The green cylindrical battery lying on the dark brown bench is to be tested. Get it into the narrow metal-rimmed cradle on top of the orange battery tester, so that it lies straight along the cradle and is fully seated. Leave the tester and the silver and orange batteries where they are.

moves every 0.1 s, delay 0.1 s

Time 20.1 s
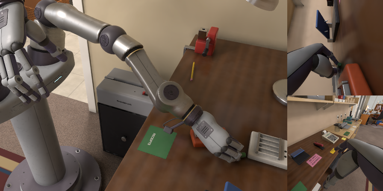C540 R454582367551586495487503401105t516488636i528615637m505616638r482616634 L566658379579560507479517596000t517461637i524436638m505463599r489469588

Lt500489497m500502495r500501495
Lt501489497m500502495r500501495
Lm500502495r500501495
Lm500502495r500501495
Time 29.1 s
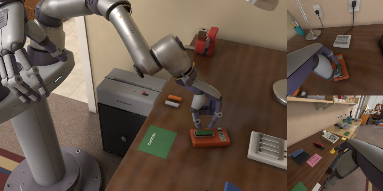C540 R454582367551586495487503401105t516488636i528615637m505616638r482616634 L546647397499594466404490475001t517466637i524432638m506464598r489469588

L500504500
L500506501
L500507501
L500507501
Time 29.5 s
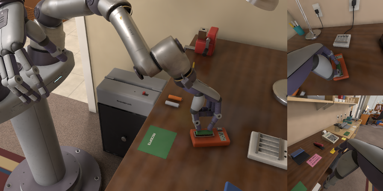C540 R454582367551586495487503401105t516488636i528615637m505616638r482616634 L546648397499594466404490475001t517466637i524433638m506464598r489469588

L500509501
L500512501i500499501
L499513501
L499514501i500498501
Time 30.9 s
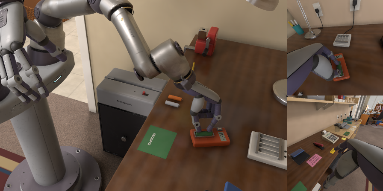C540 R453582367551586495486503401105t516488636i528615637m506616638r482616634 L547651398500593464403491476001t517467636i524435637m505464598r489469588

L499508500t498500500i501486503
L500502499i501486503
L500494499t500501500
L500486500t501501500i501491502
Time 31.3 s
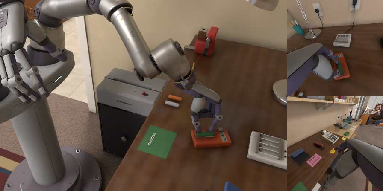C540 R454582367551586495487503401105t516488636i528615637m505616638r482616634 L547650398500594466404490475006t515467636i525425639m506464598r489469588

L498477501499500500500t501507501i500496500
L496473503496500499500t501513501i500496499
L493471508493501497500t501517500i501493498
L487470514490502495500t500518500i501489499
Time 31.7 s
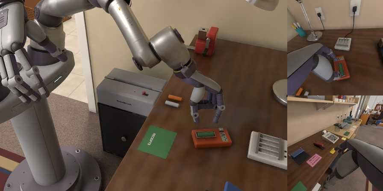C540 R454582367551586495487503401105t516488636i528615637m506616638r482616634 L545640399501593462403491476019t516476637i525417639m506464598r489469588

L482473519489502495500t500518500i501485500
L479479520491502497500i501489500
L480485518494502498500
L483489515496501499500
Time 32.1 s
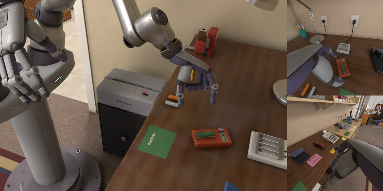C540 R454582367551586495487503401105t516488636i528615637m506616638r482616634 L537629406506586450402494480046t516496637i527402639m505464598r489469588

L489493510
L495497504
hold
hold
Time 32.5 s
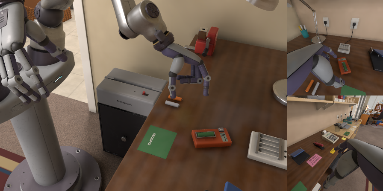C540 R454582367551586495487503401105t516488636i528615637m505616638r482616634 L533627410506585447402494480048t516497637i527401638m505464598r489469588

L500500500
hold
hold
hold
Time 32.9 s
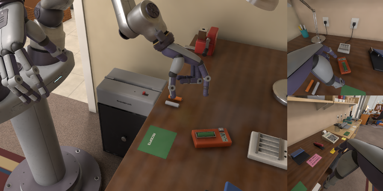C540 R454582367551586495487503401105t516488636i528615637m505616638r482616634 L533627410506585448402494480048t516497637i527401638m506464598r489469588

hold
hold
hold
hold
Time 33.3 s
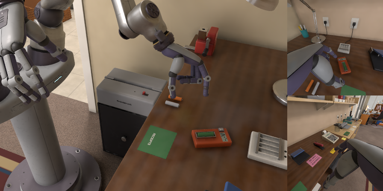C540 R454582367551586495487503401105t516488636i528615637m506616638r482616634 L533627410506585448402494480048t516497637i527401638m506464598r489469588

done
